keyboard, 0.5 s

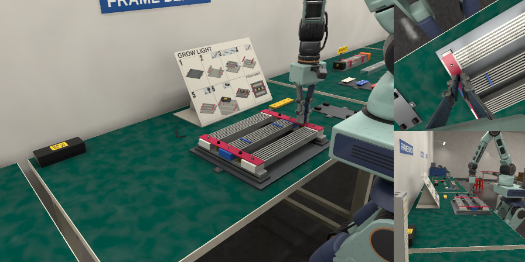R 333 423 965, 0 100 -2, -90 -1 -44, 8. Base. Camera 1302, -2 43 90, 100 5 0

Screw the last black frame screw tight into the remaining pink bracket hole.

> f1 k1 e64 l1 x8
